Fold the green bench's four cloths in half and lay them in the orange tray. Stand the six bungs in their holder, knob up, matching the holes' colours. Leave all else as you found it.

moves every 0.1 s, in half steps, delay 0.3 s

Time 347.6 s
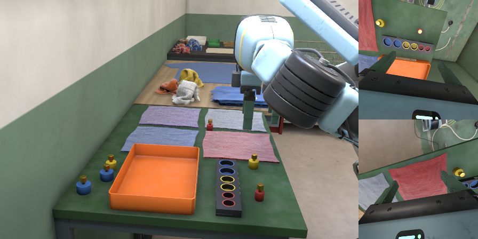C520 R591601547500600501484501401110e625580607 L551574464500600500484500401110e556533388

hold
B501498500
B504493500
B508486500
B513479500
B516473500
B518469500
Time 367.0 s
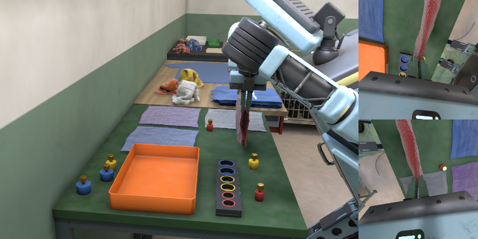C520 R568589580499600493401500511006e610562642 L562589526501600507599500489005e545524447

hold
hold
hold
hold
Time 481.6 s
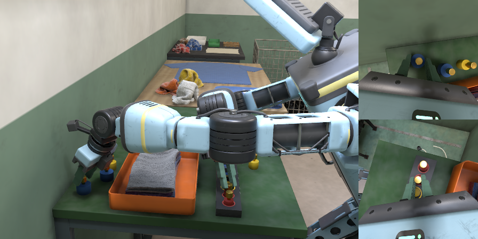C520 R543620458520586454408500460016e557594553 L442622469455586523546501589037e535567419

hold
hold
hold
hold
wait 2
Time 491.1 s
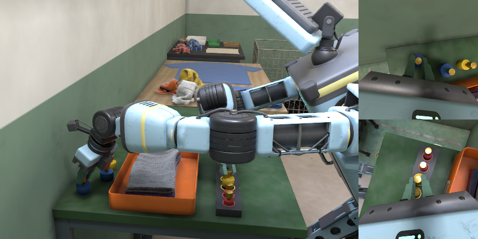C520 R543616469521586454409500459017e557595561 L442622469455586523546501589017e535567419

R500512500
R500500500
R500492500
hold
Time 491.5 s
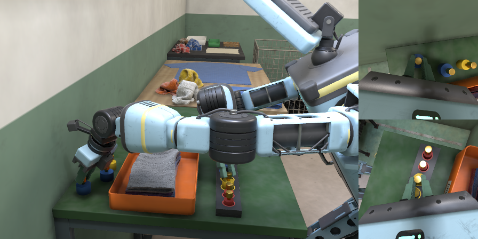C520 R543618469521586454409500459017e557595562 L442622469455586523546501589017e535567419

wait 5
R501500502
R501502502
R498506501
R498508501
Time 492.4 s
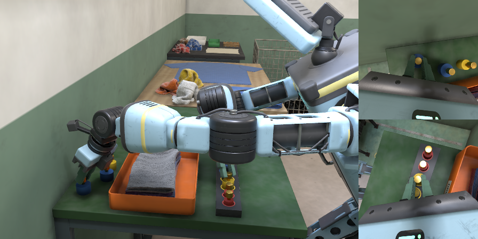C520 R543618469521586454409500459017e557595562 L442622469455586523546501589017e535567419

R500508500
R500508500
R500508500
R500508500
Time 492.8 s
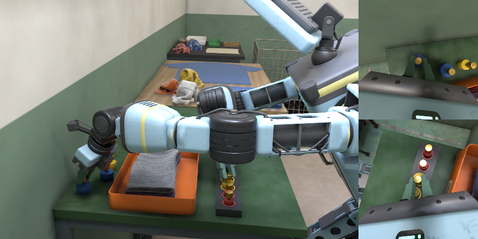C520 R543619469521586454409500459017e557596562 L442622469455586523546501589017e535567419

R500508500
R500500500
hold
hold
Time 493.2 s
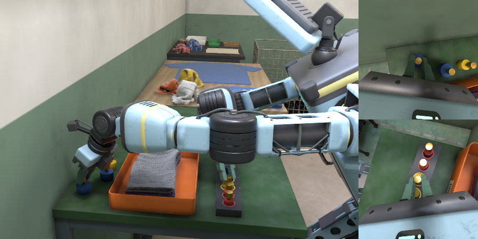C520 R544620469521586454409500459017e557597563 L442622469455586523546501589017e535567419

hold
hold
hold
R500500500500500500514
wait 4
R500490500
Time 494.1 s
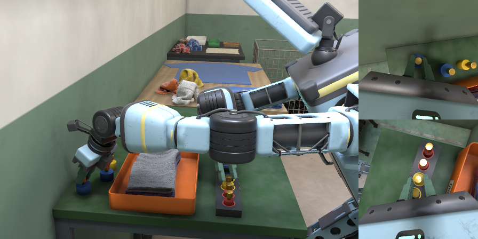C520 R544620469521586454409500459031e557597563 L442622469455586523546501589017e535567419

R500478500500500500503
R500462500
R500456500
R500468500
hold
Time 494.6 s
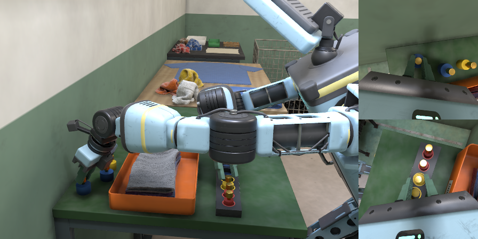C520 R544618469520586454409500459034e557596562 L442622469455586523546501589017e535567419

hold
hold
R503494513500500500503 L500482500
R505484529502500499507 L503462500
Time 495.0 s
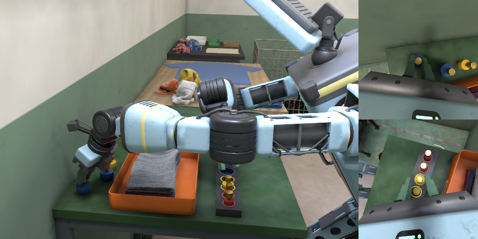C520 R543612469520586454409500459034e556593562 L442622469455586523546501589017e535567419

R507478548503502500500 L506442501
R512476560504502502500 L513438500500502500500
R515478570504500502500 L522446503500506500500
R516484574504500502505 L532462502500510500500
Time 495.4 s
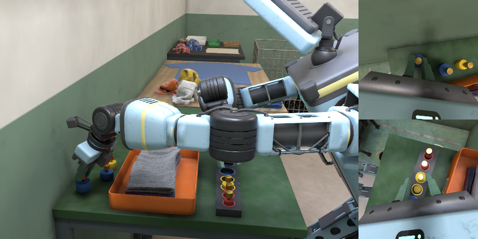C520 R544610472521587455409501459041e556592564 L442618469455586523546501589017e535565419

R517488579507502502500 L540472502500512500500
R517490579507502502500 L545476505500514500500
R519490575507502502500e513492564 L554484510499520498500
R517494573507504502503e514486563 L564492516499524498500
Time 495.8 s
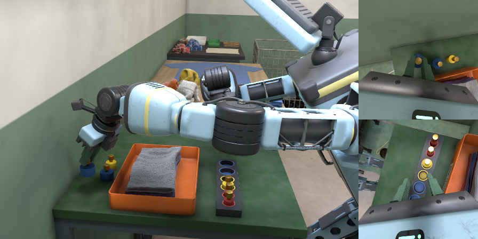C520 R547606486519588457408500460046e556592575 L447607469456586524549501587017e537560414

R518492570508504501500e514470568 L573496521502528499500
R517492569508504501500e517468569 L580500523502530499500
R517490569508504501500 L582502522500532500500
R517490569508504501503e524476562 L583502523500532500500
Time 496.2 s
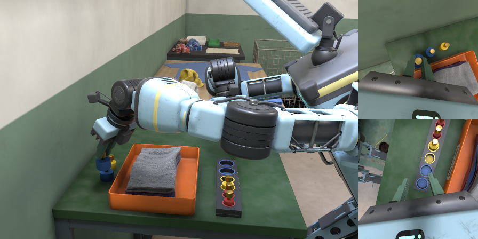C520 R551604503516591461407500463049e559591589 L458603471460587530561501579017e541558405

R518492567508506504500e526476558 L581504525499530498500
R517492569508506504500e530472560 L581504525499530498500
R517492569508504501500e533474558 L580502523502532499500
R517492569508504501503e538470557 L582502522502532499500
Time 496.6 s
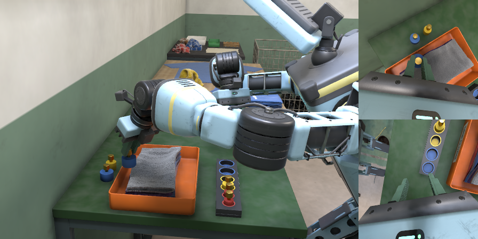C520 R554602518514593465406501466052e564585603 L476603476467586538577501564017e545558396

R518492567508504501500e541474557 L582502522500530500500
R517492569507506502500e543478550 L583502523499530498500
R517490569508506504500e549468555 L583502523499530498500
R517490569510504503503e551462551 L582502522500530500500
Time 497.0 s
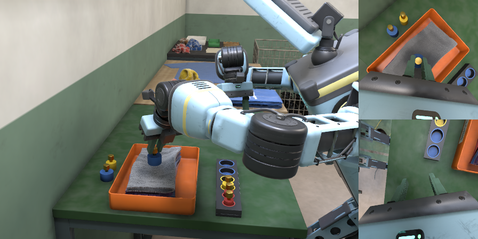C520 R558600532510595471405501470055e571579616 L493604481477586545590501544017e549559391

R517492569508504501500 L582502522500532500500
R517492569508504501500 L582502522502532499500e503498495
R518492570507506502500 L582504522500530497500e500498497
R518492567508506504500 L579506519499530498500e497500500
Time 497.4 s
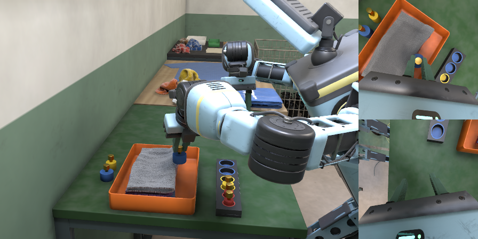C520 R562598547507597476404501473058e582573628 L511604485487587548597501524017e551559388

R517494560508504501500 L575516517500528500500e497504502
R513494551508504501503 L570526513500522500500
R511496542506504501500 L560534511500518500500
R511496532504504502500 L549536507500514500500
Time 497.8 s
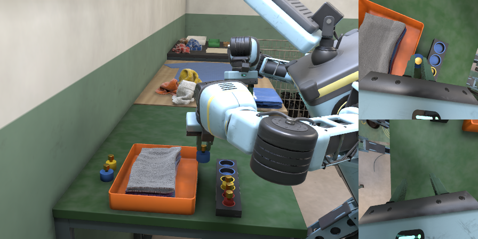C520 R566596562505598481403500477058e594571637 L528605490499587550600501501017e551559388

R507498522503504500500 L537532504500510500500
R504500515 L525522503499506498500
R502500509 L513512500
hold
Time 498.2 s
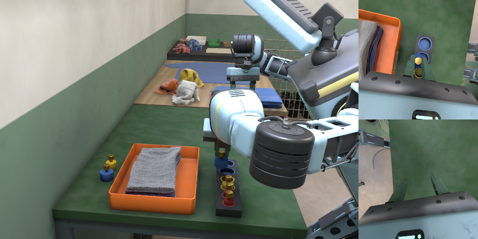C520 R569595571503599485402500480061e603570641 L542612492506587549599501486017e551562388

L500500500
hold
hold
L502500503
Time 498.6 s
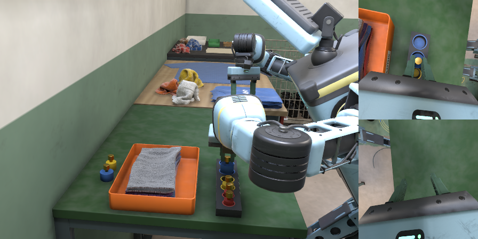C520 R569595573503599486402501481061e605569642 L545615493508587549599500484017e550564388

L505502506
R500500500501500502500 L505504509
L503504507
hold
hold
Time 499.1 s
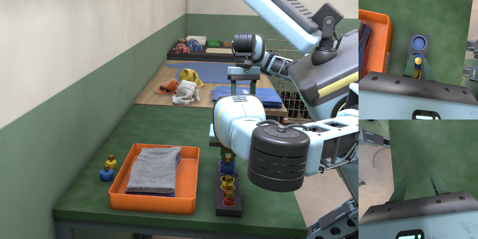C520 R569595573503599486402501481061e605569642 L546615493508587549599500484017e550564389

hold
L500500500
L500502503
L500504503
L501506502
L500508500
L500508500
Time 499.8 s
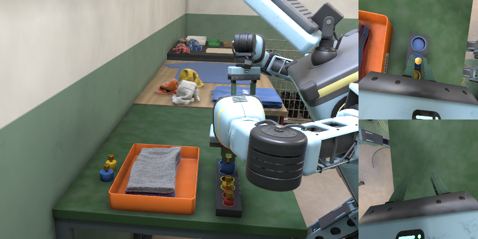C520 R569595573503599486402500481061e605569642 L546616494508587549599500484017e549564390

L500498500
hold
hold
hold
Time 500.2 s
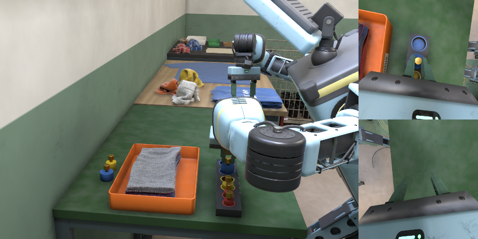C520 R569595573503599486402500481061e605569642 L546617495508587549599500484017e549565390

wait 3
L500498497
hold
hold
L499502498
L499504498
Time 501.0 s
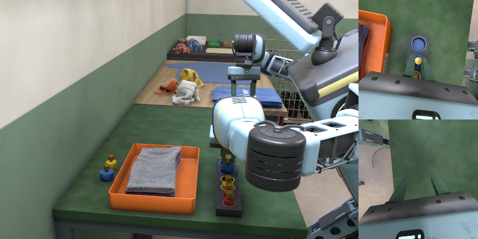C520 R569595573503599486402500481061e605569642 L546616494508587549599500484017e549564390

L500506500
L500508500
L500510500
L500510500
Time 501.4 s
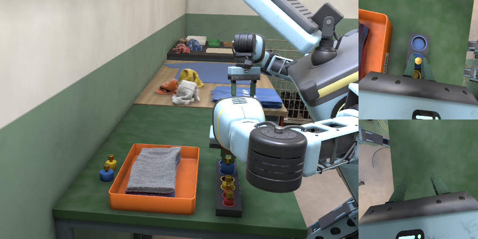C520 R569595573503599486402500481061e605569642 L546617494508587549599500484017e549565390

L500508500
L500508500
L500500500
hold
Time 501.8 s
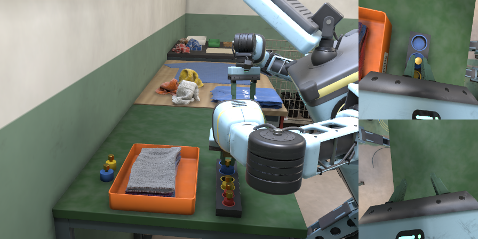C520 R569595573503599486402500481061e605569642 L546619494508587549599500484017e549566390

hold
hold
hold
hold
